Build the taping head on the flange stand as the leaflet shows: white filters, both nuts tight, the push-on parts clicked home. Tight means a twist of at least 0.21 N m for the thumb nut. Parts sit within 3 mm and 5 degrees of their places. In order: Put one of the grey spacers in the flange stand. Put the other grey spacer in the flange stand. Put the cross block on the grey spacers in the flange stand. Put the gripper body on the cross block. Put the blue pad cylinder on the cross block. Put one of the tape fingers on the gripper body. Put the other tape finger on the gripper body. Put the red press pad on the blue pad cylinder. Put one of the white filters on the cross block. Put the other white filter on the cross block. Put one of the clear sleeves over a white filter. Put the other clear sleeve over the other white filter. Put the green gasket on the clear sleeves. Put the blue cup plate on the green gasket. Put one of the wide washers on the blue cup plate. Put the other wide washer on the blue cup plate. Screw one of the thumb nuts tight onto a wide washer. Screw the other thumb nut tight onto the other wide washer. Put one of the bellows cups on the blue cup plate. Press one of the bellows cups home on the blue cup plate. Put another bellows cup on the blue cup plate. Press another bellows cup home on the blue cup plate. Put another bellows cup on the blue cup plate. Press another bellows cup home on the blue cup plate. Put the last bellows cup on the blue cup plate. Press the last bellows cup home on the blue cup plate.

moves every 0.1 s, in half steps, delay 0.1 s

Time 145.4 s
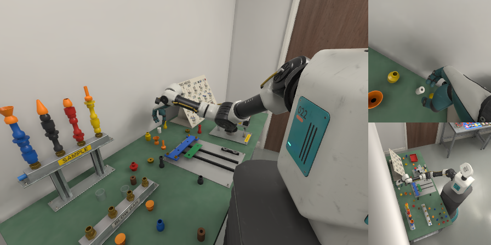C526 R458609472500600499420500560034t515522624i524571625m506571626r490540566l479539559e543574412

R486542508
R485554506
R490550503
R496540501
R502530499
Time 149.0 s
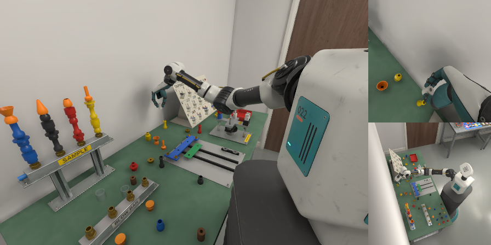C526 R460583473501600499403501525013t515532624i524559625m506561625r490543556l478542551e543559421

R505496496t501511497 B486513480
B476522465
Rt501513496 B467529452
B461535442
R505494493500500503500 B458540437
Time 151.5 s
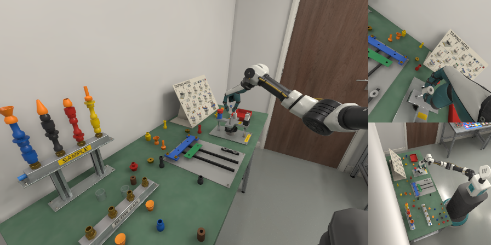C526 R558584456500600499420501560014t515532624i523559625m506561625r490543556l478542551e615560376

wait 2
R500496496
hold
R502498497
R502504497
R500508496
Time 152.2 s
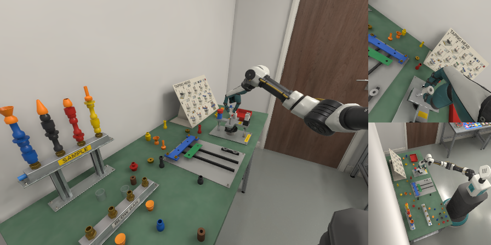C526 R558585456500600499420501560014t515532624i523559625m506561625r490543556l478542551e615560376

R500510496
R500506496
hold
hold
hold
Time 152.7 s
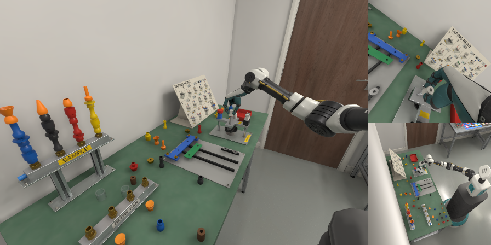C526 R558587456500600499420501560014t515532624i523559625m506561625r490543556l478542551e616561376

R502516497
R502536497
R500550496
R499550497
R499542497
R500532496
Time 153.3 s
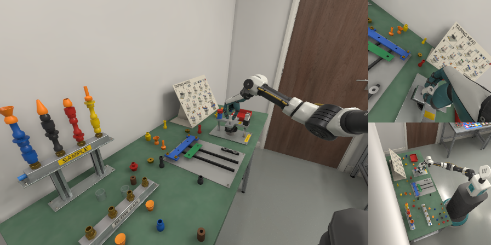C526 R558598456500600499420501560014t515532624i523559625m506561625r490543556l478542551e616564374

R500514496
R502502497
Rt501514496m499492497
hold
hold
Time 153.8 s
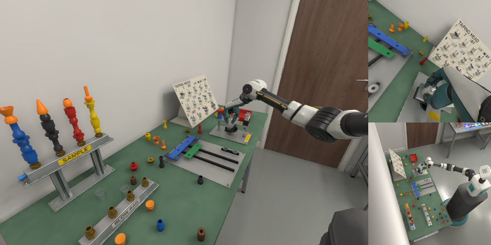C526 R558600455500600499420500560013t515532624i523559625m505561625r490543556l478542551e616565373

Rt501507498i500497499m500496498
R502498497t500500499i501500500m501500500
Rt500498500i500502500m501502500
R502490497t500496500i500504500m500504500
R499458497t500490500i500512500m500511500r500499502l500499501
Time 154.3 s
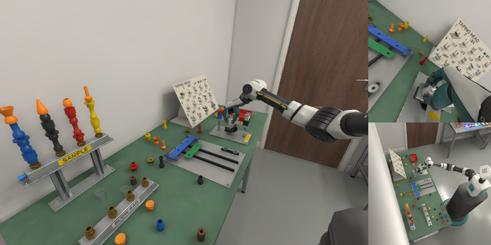C526 R558601455500600499420501560018t515529624i524561625m506563625r490543556l478542551e616565373

R495426492t500486500i500516500m500516500r500496503l500500503
R471422474t500490500m500512500r500499505l500499504
R444444453m500505500r500499504l501497504
R418478438r500501505l501498505
R408504432r500499505
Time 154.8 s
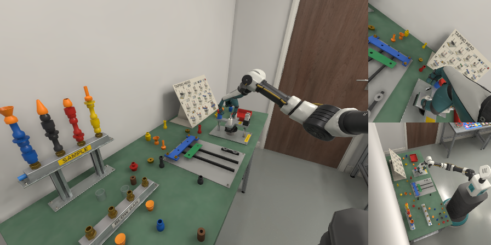C526 R549587448500600499420500560046t515517624i524577625m506577625r490541562l478539556e612565373

R404520427
R402522426r500500502l500500502
R404522427r500500501
R405522425
R406520426
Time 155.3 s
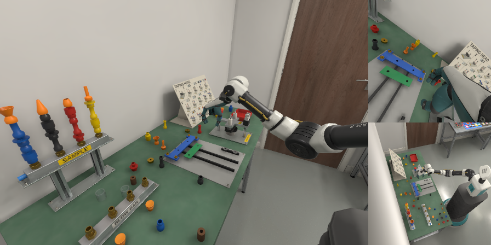C526 R524594431500600499420501560046t515516624i524577625m506577625r490540566l478539560e592577363

R406522426
R402522426
R404522427
R404520427
R406522426
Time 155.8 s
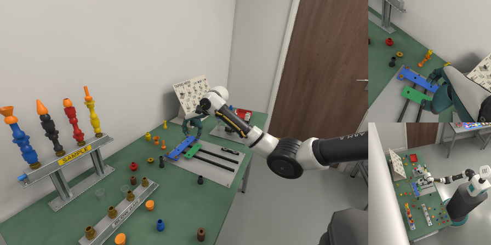C526 R500600413500600499420501560046t515516624i524577625m506577625r490540566l478539560e571581347

R406522426
R405522425
R409520430
R411518434
R425516442502500501500
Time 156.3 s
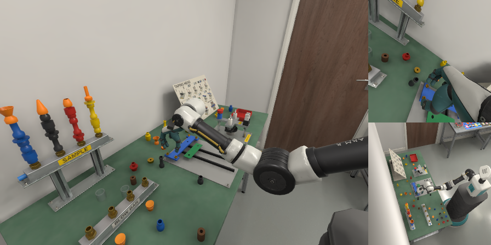C526 R477606396500600499420501560046t515516624i524577625m506577625r490540566l478539560e555578333

R439512450
R464506470
R485500486
hold
hold
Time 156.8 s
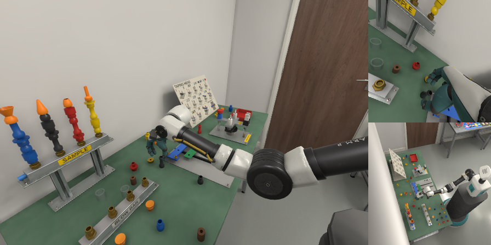C526 R468608390500600499420501560046t515516624i524577625m506577625r490540566l478539560e550575328

hold
B502502505
B508506518
B515512535
B522517551
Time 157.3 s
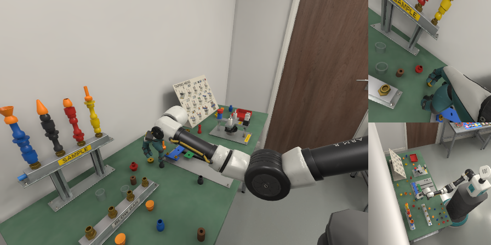C526 R459608383499600499417500555046t515516624i524577625m506577625r490540566l478539560e542575326

B526520560
B526520560
B523518553
B517513540
B509507522
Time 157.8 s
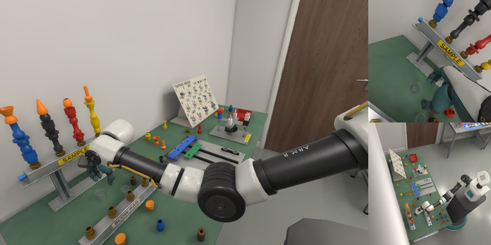C526 R420609352501600499408501538046t515516624i524577625m506577625r490540566l478539560e516575313

hold
hold
hold
hold
hold
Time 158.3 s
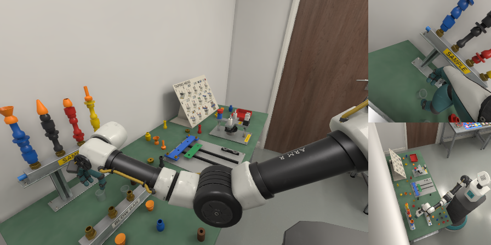C526 R420608351500600499407500537046t515516624i524577625m506577625r490540566l478539560e514575312

hold
hold
hold
R504496499
hold
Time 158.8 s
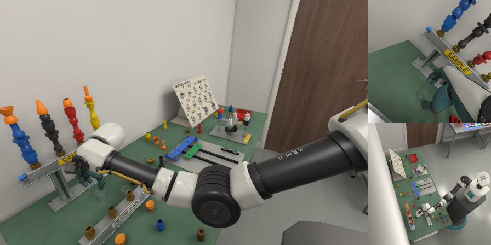C526 R420608351500600499407500537046t515516624i524577625m506577625r490540566l478539560e514575312

hold
R501512504
R504534513
R507552516
R506552511
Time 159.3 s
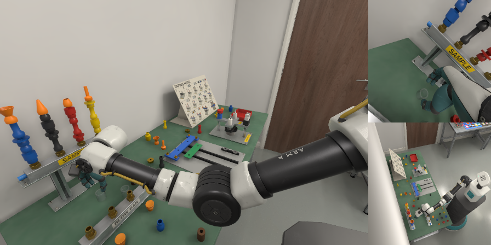C526 R420614353500600499407501537046t515516624i524577625m506577625r490540566l478539560e515576313

R504544504
R501534499
R501520496
R503506497
hold
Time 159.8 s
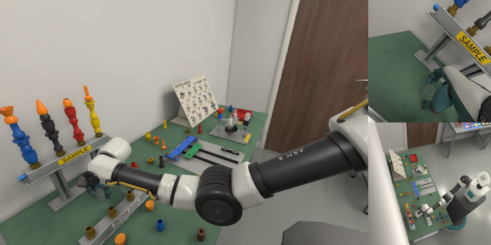C526 R420623353500600499407501537046t515516624i524577625m506577625r490540566l478539560e516577314

R501496499
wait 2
Rt500508500i500493500m500492500
Rt500511500i500489500m500488500
Rt500511500i500489500
Rt500503500i500499500m500499500l501500499
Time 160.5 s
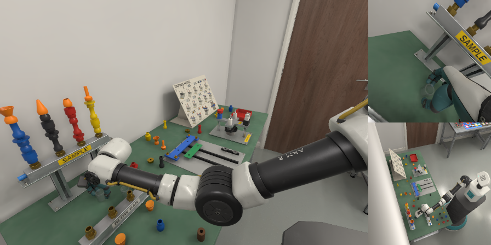C526 R420623354500600499407501537029t515524624i524569625m506568625r490540566l478539560e516577314

Rt501508498i499498499m500498498r500500498l501500498
Rt501514496i499495498m500495497r500500497l501500497
R503486500t501514496i499493498m500493497
R507458504500498500500t501513497i499492498m500493498r500500497l501500497
R518432518r500500497
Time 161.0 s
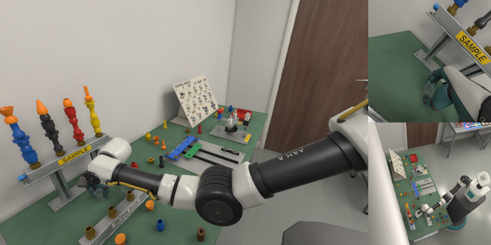C526 R421621354500600499407501537025t515528623i524568625m506567624r490540563l479539557e516577314

R541428544500494500500t501513497l500500498
R562440568500490500500r500500497l500500498
R572450581500488500500
R575454584499488499500r500501497l500501498
R573454585499488499500
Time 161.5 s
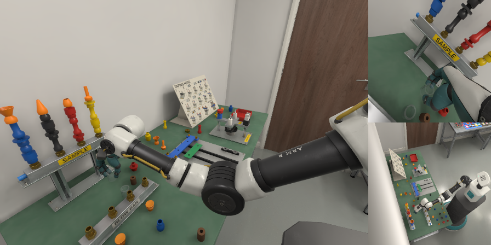C526 R433607368500600499405500531025t515528624i524568625m506567624r491540559l479539554e524581327

R572454584499488499500
R573454582500488500500r499501499l500501499
R573456582500488500500
R573456582500488500500
R573454585499490499500t500514496r500501499l500501499
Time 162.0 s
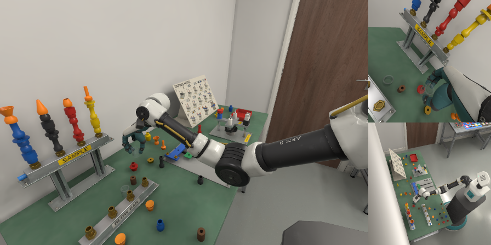C526 R451597390500600499402500521025t515528624i524568625m506567624r490541557l478541552e537578349

R573454582499490499500
R573454582500488500500
R570454579500488500500
R565458574500490500500
R556464562499492501500
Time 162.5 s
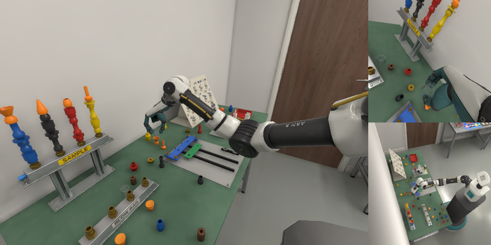C526 R468586411501600499401501511025t515528624i524568625m506567624r490542556l478542551e550567366

R545472548499494501500
R527482527500496500500
hold
hold
hold
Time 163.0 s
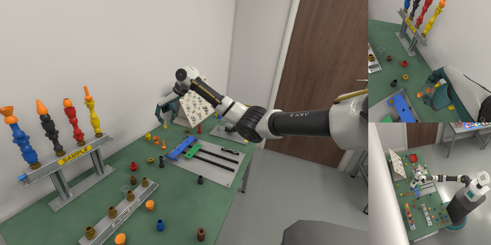C526 R476582419501600498400501507025t515528624i524568625m506567624r490542556l478542551e554563370

hold
B500497496
B498491487
B496482475
B494474464
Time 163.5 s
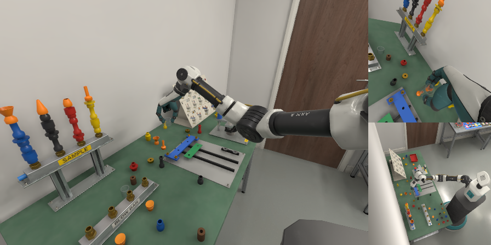C526 R480582423501600499400501509025t515528624i524568625m506567624r490542556l478542551e560563374

B493468455
B492463447
B491459442
B490459442
B490459442
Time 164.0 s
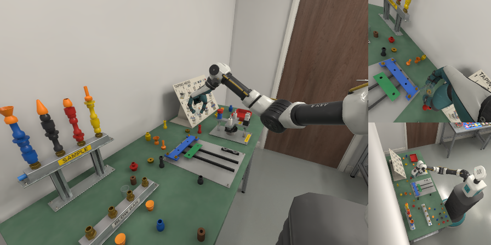C526 R523582454500600498404501527025t515528624i524568625m506567624r490542556l478542551e593563391

B491462446
B492467453
B494473461
B496481472
B498489484
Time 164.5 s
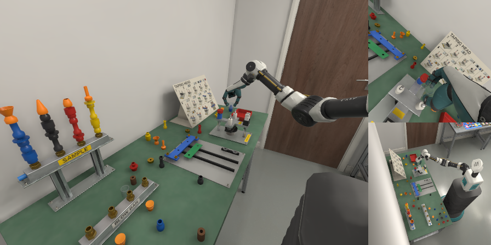C526 R568582474500600498410501544025t515528624i524568625m506567624r490542556l478542551e623563399

hold
Rt502514496r500501500
hold
hold
hold
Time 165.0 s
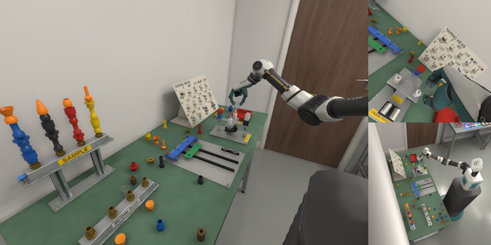C526 R571582475500600498411501545025t515528624i524568625m506567624r490543556l478542551e625563400

hold
hold
hold
R494500493
R490504492
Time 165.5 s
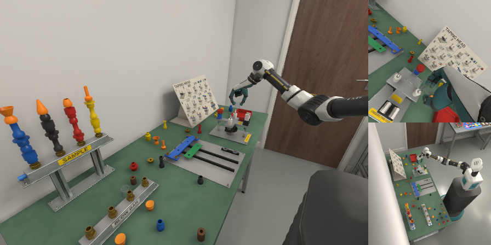C526 R572582475500600498411501545025t515528624i524568625m506567624r490543556l478542551e625563400

R495514496
R501522498
R502530496m500494499
R498532495
R496520494
